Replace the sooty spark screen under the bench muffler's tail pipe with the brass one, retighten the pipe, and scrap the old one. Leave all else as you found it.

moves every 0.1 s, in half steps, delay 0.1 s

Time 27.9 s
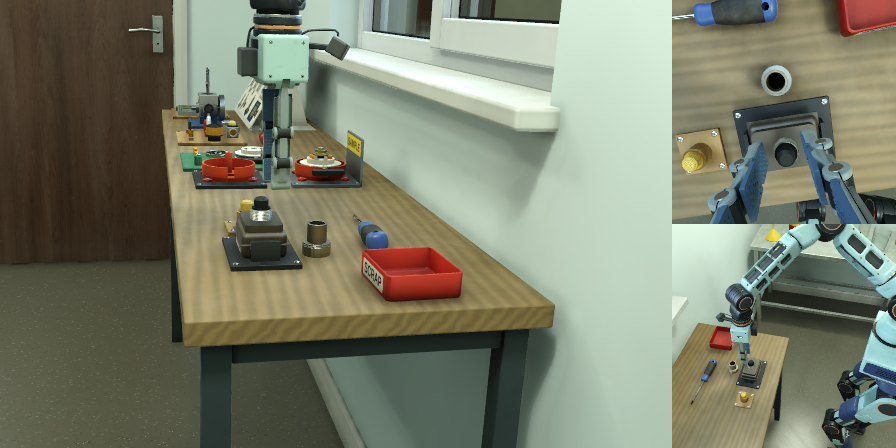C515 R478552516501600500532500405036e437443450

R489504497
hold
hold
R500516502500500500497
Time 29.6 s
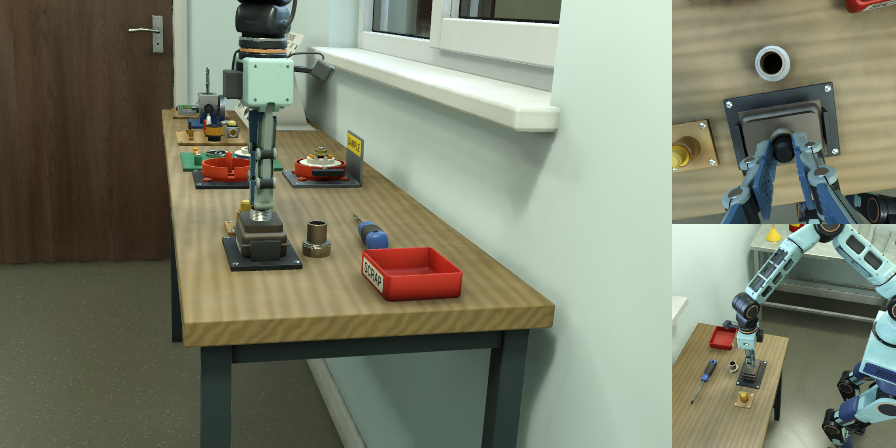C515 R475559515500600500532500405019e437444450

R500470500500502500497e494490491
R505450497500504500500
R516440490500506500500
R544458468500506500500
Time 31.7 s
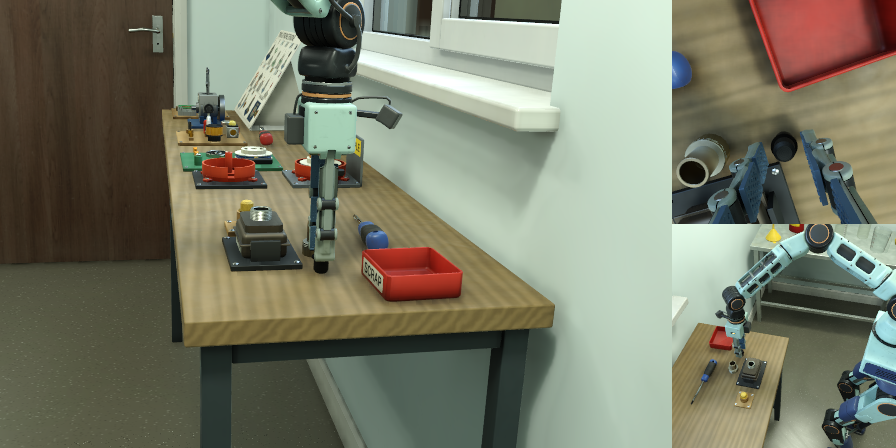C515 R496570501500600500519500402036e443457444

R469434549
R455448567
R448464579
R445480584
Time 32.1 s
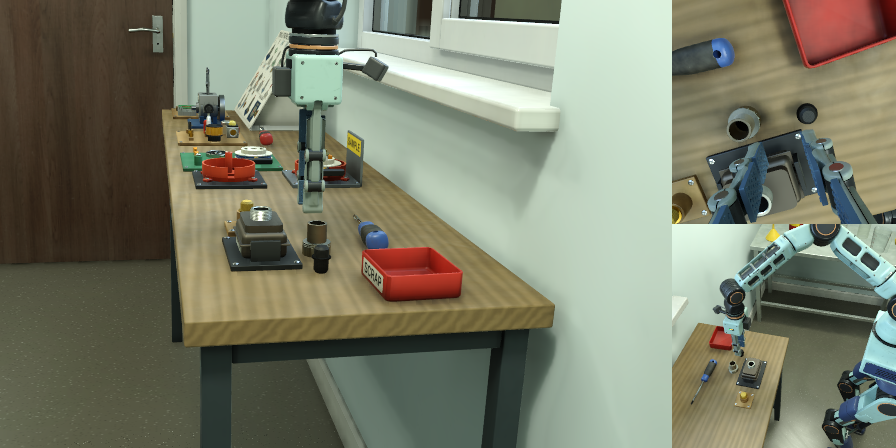C515 R490556510500600500519500402036e440448448

R443490586
R445500584
R445508584
R447518583e501516553
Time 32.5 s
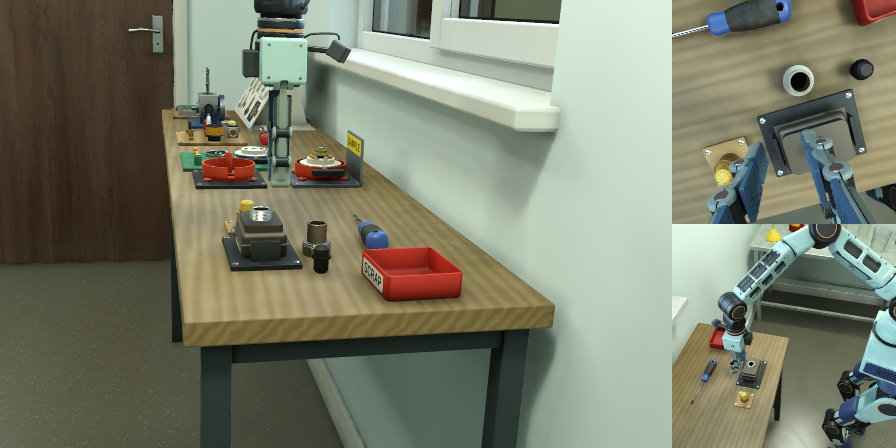C515 R478553528500600500519500402036e438445459

R451528576
R461536559
R478538536
R490524517
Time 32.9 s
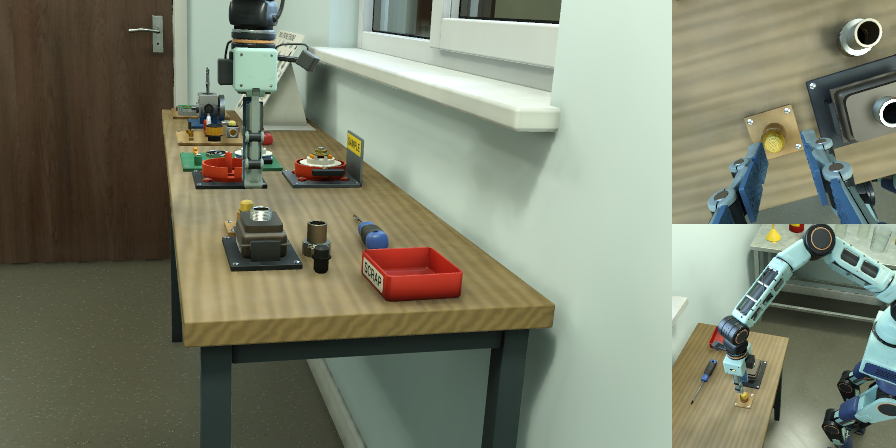C515 R468559544500600499519499402036e438449471

hold
R500500498
hold
R502502500500500500497
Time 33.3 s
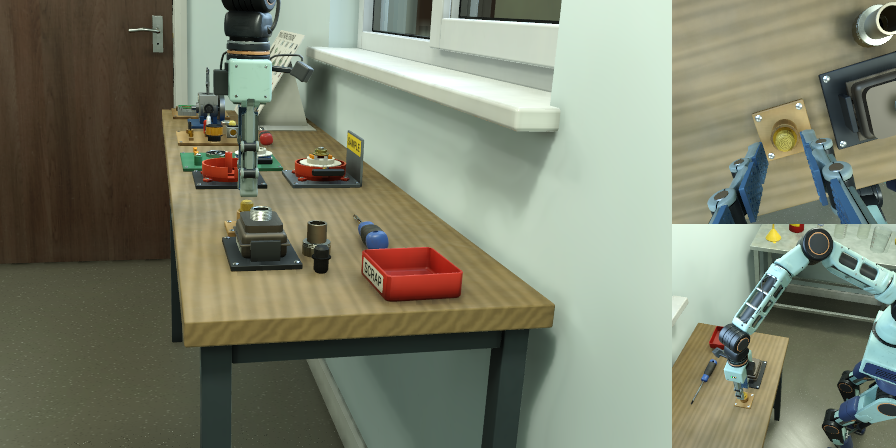C515 R466562546500600500519500402036e439451473

R500516498
R497530497
R498530499
R500522500
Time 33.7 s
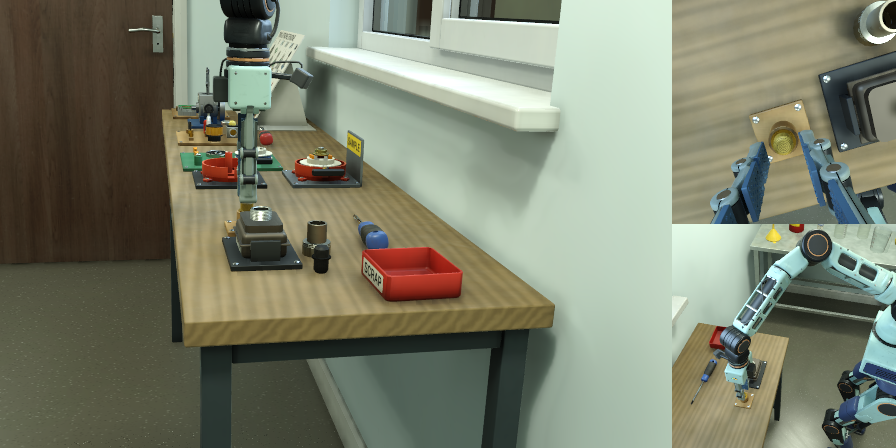C515 R466566545500600500519500402033e439452473

hold
hold
R500500500500500500484
hold
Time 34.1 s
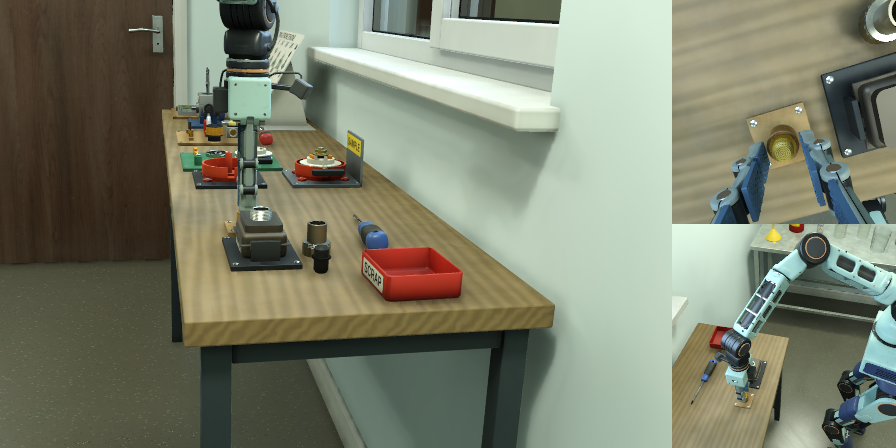C515 R466568545500600500519500402033e440454474

hold
hold
R500500500502500500496
hold
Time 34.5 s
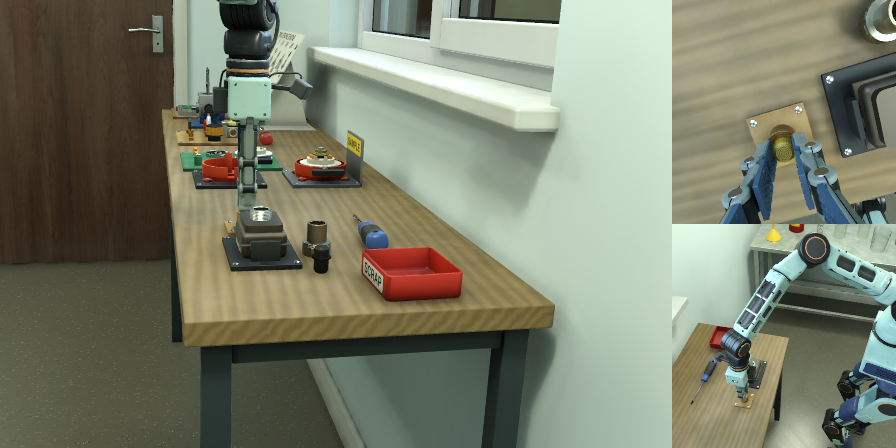C515 R466568545500600500519500402019e440454474

hold
R500488500
R500474500
R500458500500496500500
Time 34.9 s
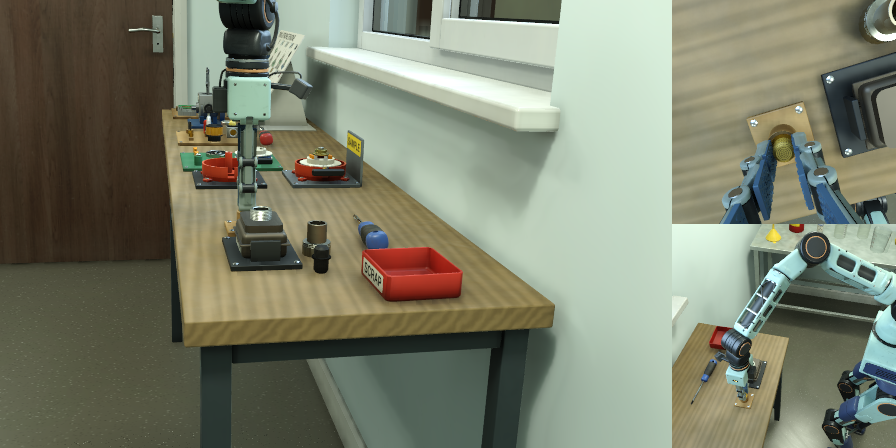C515 R466568545500600500519500402019e440453473

R501448496498492500500
R506438474498492500500
R513434451500492500500
R520448431500492500500
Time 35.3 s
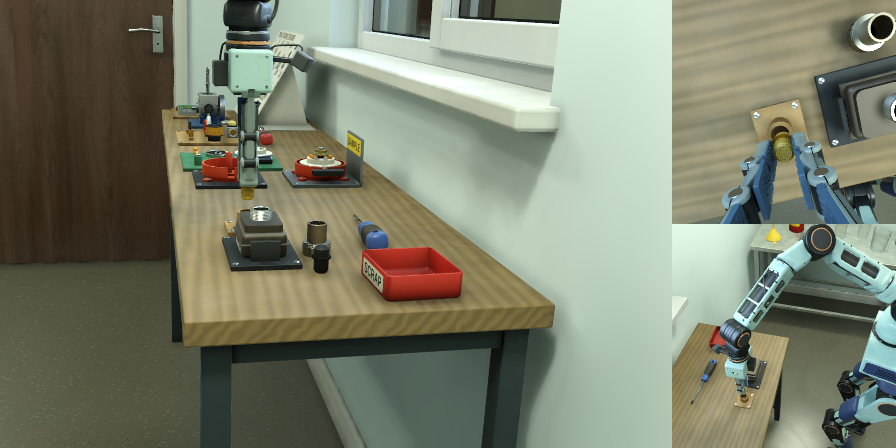C515 R467557543500600500523500403019e438447470

R525468418500492502500e495478429
R524492414499492502500e499490430
R526504413498492500500
R519512429498494500500
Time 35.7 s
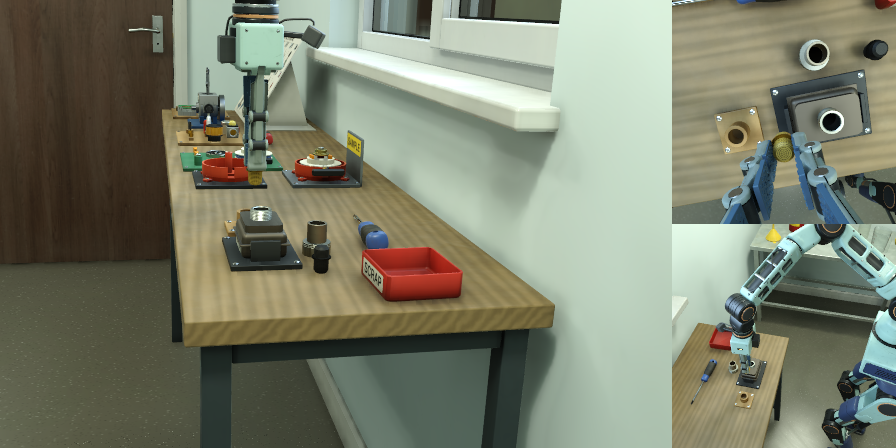C515 R471549527500600500529500404019e436441455

R514518449
R508514475
hold
R500500500
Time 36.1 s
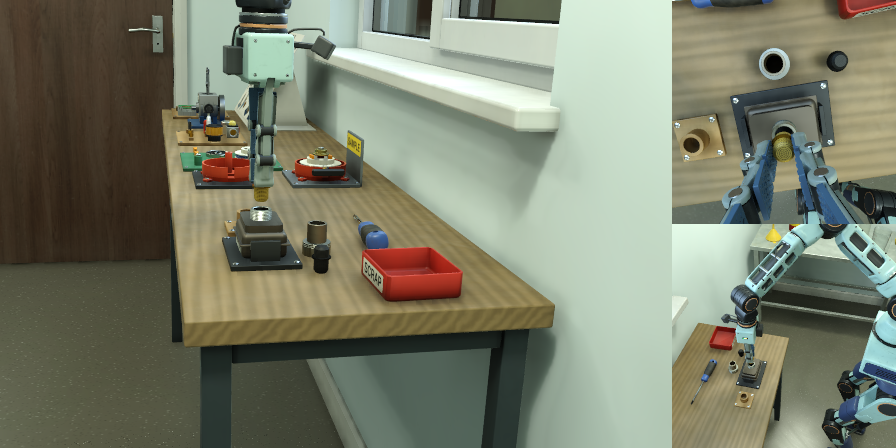C515 R475552515500600500532500405019e436441448

hold
R500502500
R500508500
R500516500
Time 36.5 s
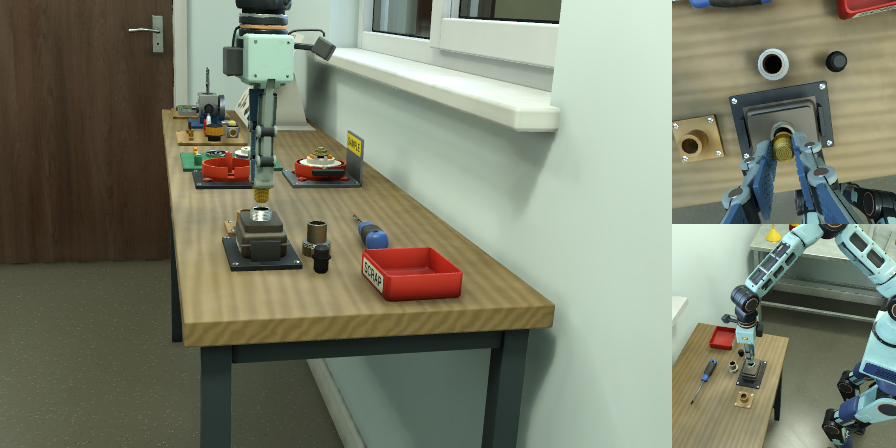C515 R475552515500600500532500405019e436441448

R500522502
R499526502
R500526500
R500524498
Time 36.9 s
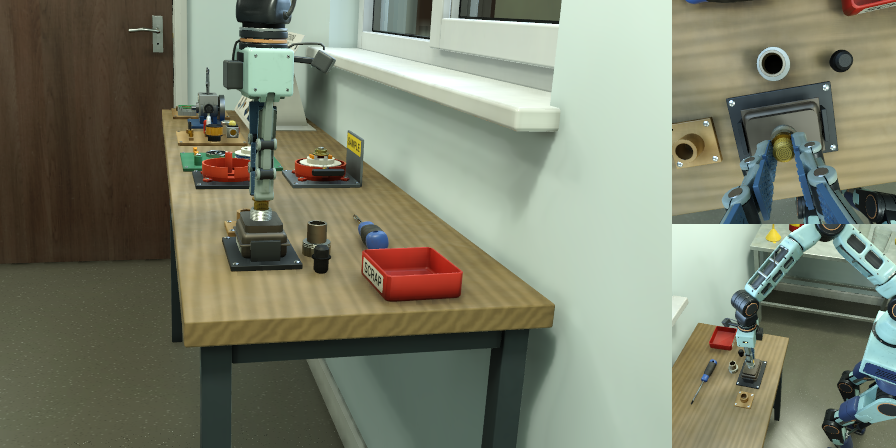C515 R474557516500600500531500405019e437443449

R500514500
hold
hold
R500502500500500500515
hold
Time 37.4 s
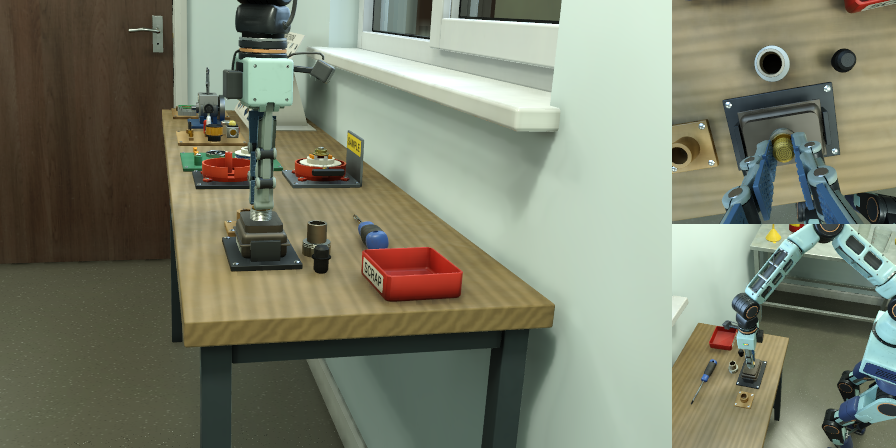C515 R475560515500600500532500405019e438444450

hold
hold
hold
hold
R500484500
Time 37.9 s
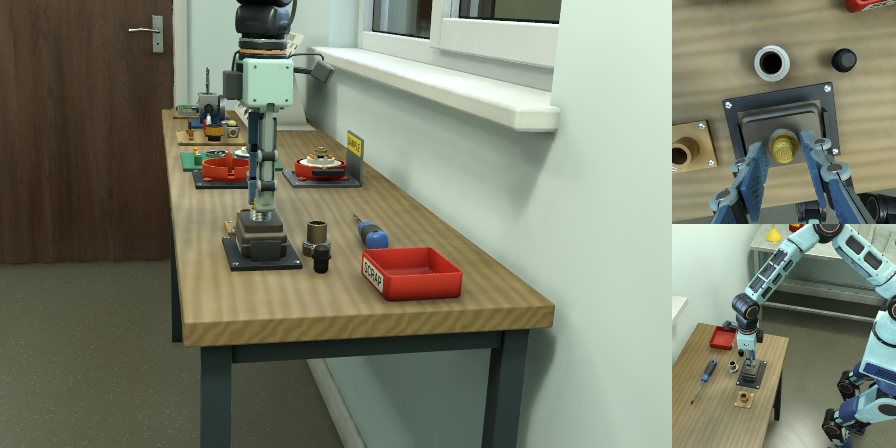C515 R475560515500600500532500405034e438444450

R500460500
R520452505502500500524
R559468512
R583498518
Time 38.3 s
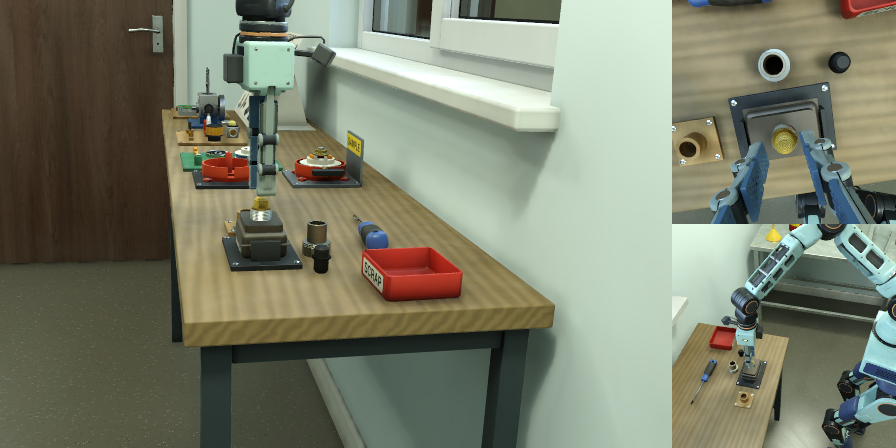C515 R476553516500600500532500405037e436442449

R585530518
R565548515
R537554507
R513542503500500498500
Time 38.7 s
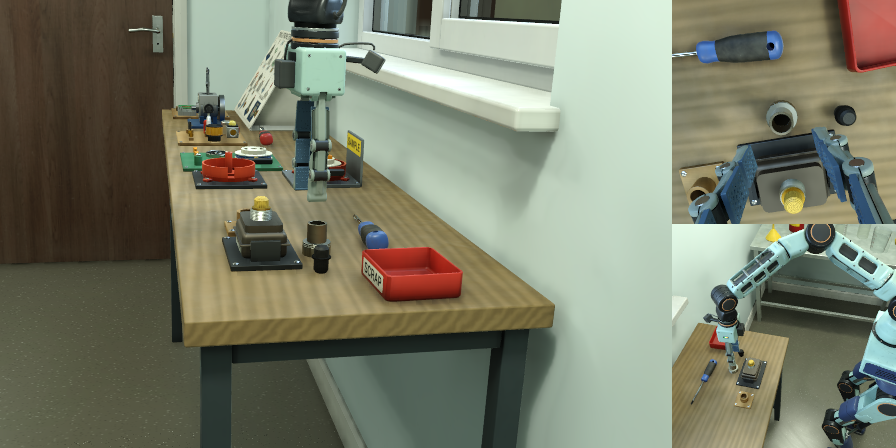C515 R492557519499600500531501405058e443453455

R504522499
R500504502
hold
hold
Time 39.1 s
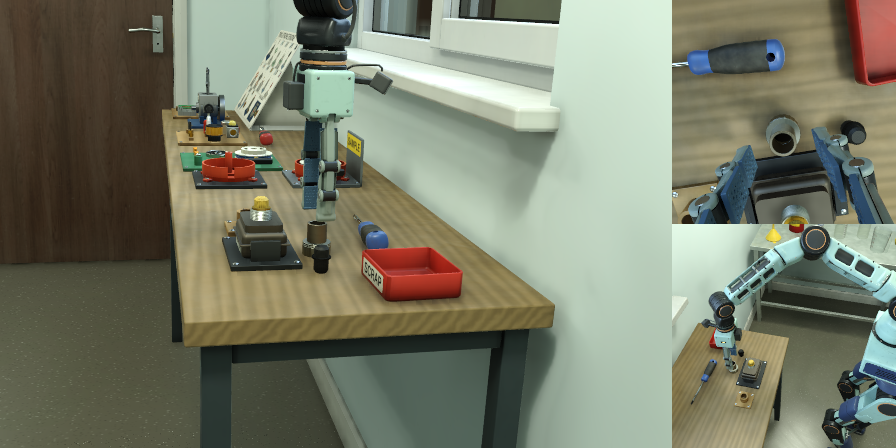C515 R494563520500600500531500405058e444457457

hold
R500532500500500500494
R500562500
R500570500e514542505
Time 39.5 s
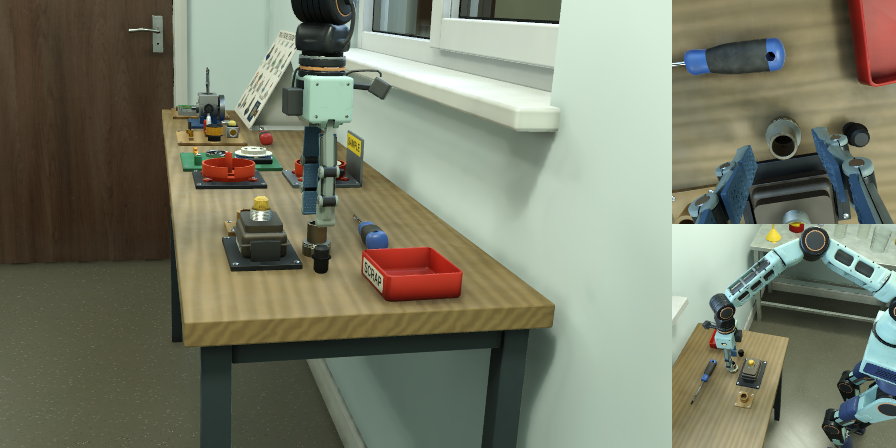C515 R494567520500600500531500405056e444458457

R502548500e509530502
R500526500e504516501
Re502504500
hold
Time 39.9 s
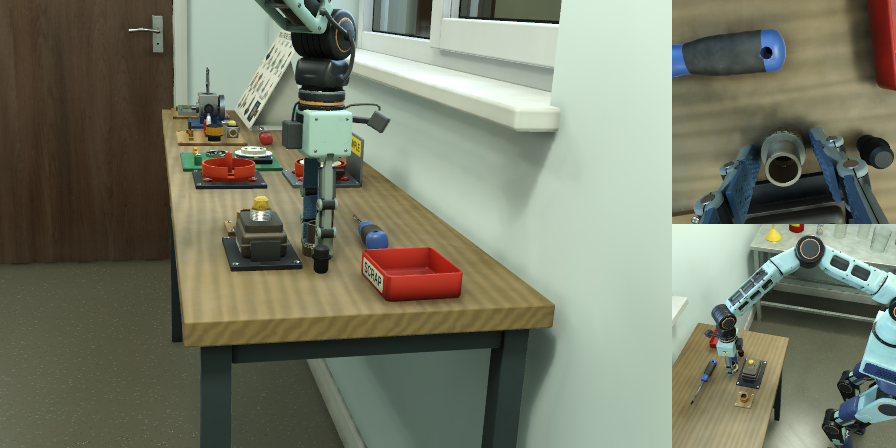C515 R494576520500600500531500405052e446465458

R500500500500500500475
hold
hold
hold
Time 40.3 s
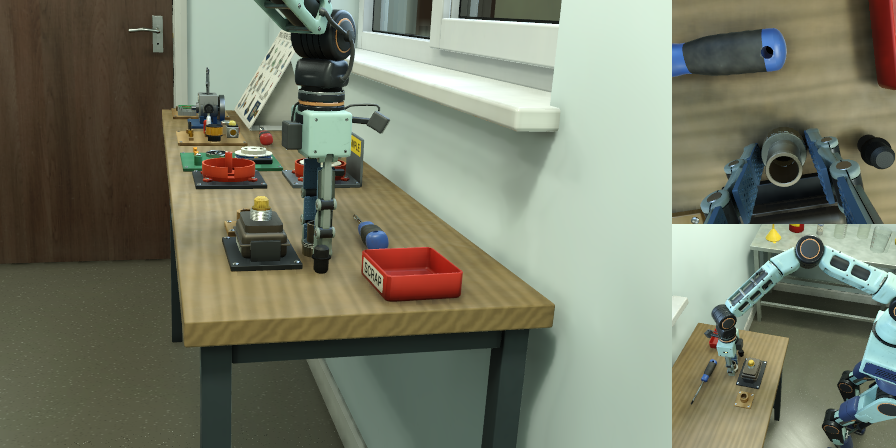C515 R494576520500600500531500405039e447465458

hold
hold
hold
hold
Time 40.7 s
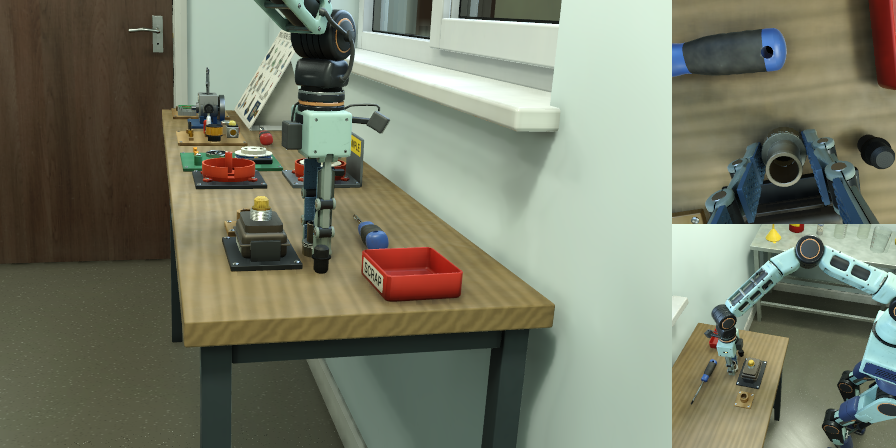C515 R494576520500600500531500405038e447465458

R500468500
R498434499500498500500
R489408497500484500500
R471404493500470500500
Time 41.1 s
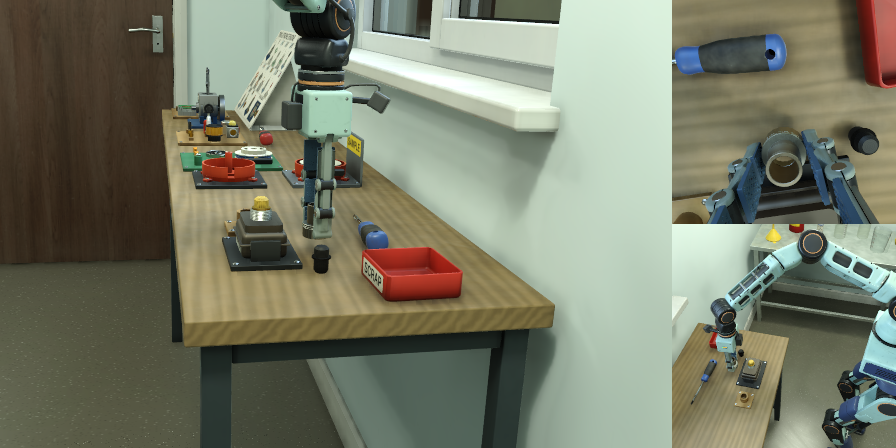C515 R494567520500600500533500406038e445461457

R446416489500464500500
R423442482499466502500
R423476482499478502500e477460465
R436502485
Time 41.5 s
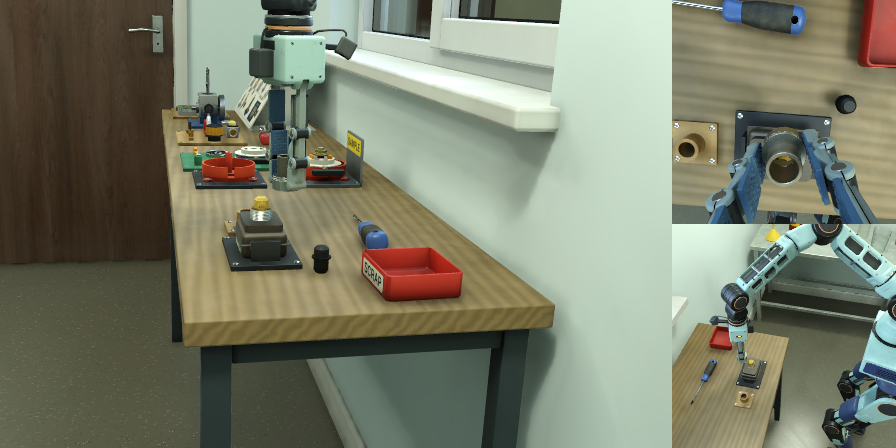C515 R481551517501600500555500417038e439446450

R465510492
hold
R500502500
hold
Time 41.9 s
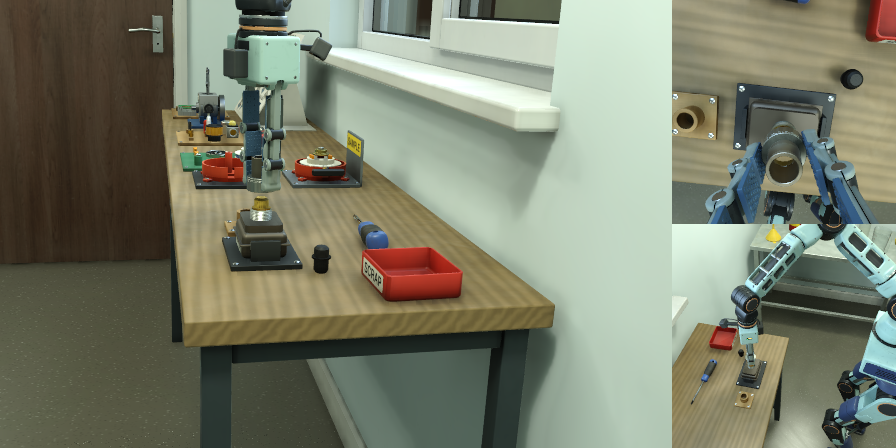C515 R475553515500600500556500417038e437443446

R500504500
R500524500
R500544502
R500544500
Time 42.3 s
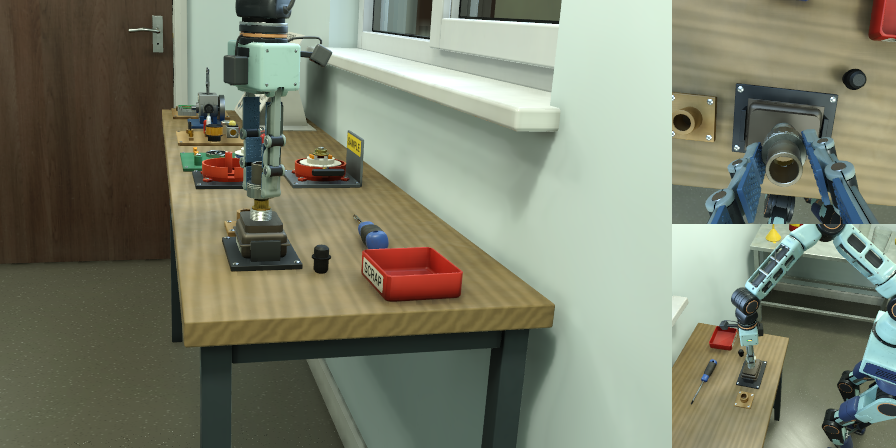C515 R475556515500600500556500417038e437444447

R500528500
R498514500
R500504500
hold
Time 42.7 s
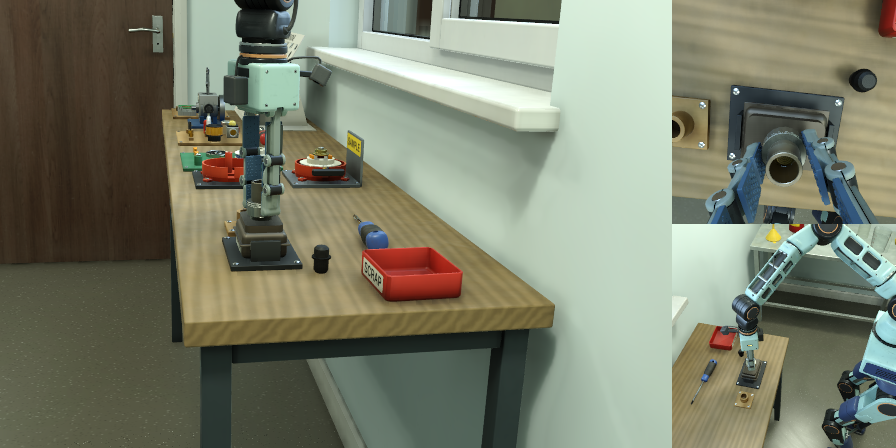C515 R475561516500600500556500417038e439447448

hold
R500504500500532500500
R500504500500568500500
R500504500500592500500
R500504500500606500500
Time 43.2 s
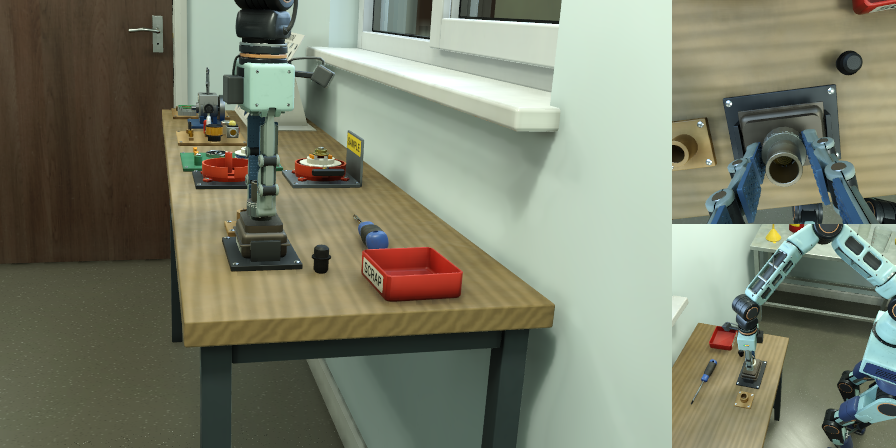C515 R475561516500600500528500404038e438445449

R502504500500612498500
R502504500500612498500e486480526
R502504500500614500500
R501504498502614500500
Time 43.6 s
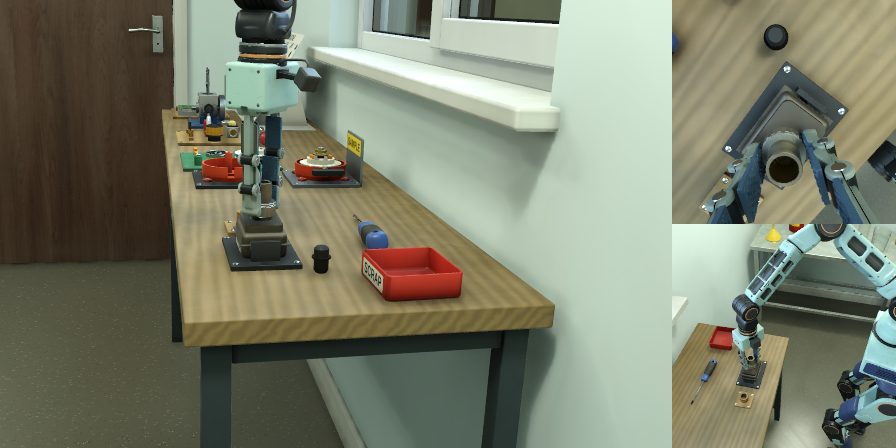C515 R475561516500600500448500414038e435440455

R501504498501614498500
R501504498500612498500
R501504498500614498500
R501504498500616498500
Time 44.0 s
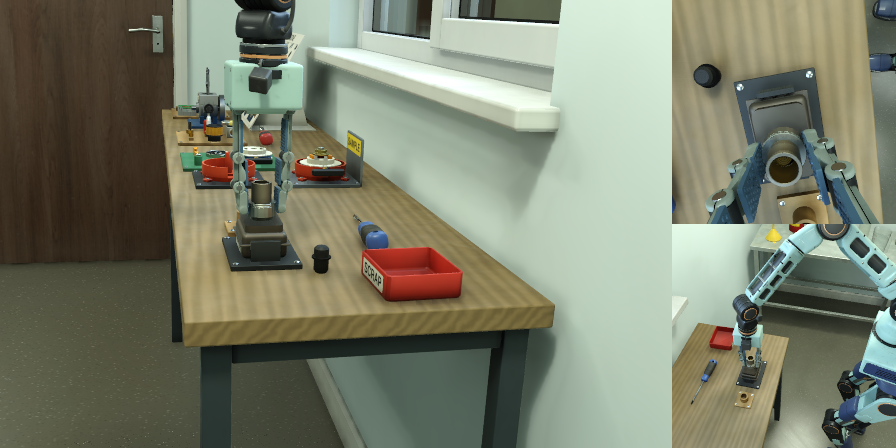C515 R475561515499600500402499480038e432436462

R501504498500614498500
R501504498500614498500
R501504498500612498500
R501504498500612498500
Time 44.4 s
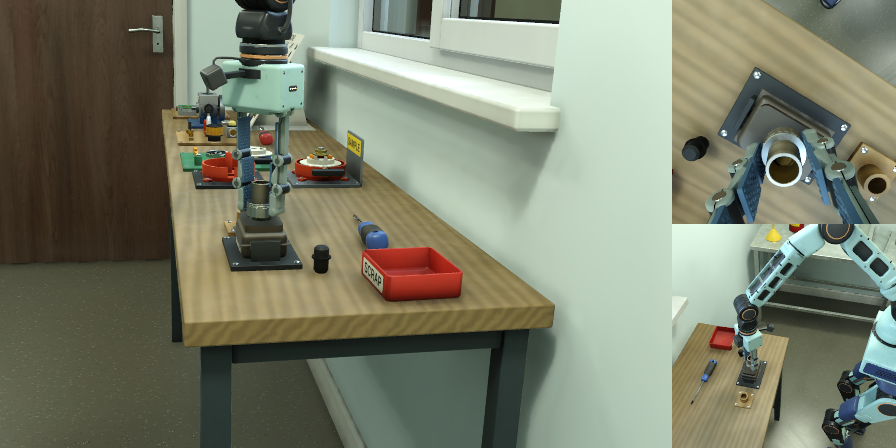C515 R474562515499600500420499560038e428433469

R501504498500614498500
R501504498500614498500
R500504498500612500500
R500504498500614500500
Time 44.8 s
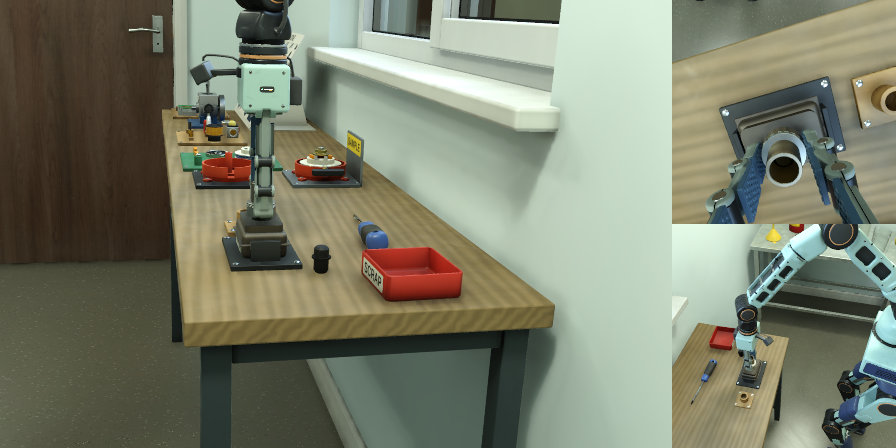C515 R474562515500600500490500600038e424431477

R500504498500614500500
R500504498500612500500
R500504498500612500500
R500504498500614500500e484500529
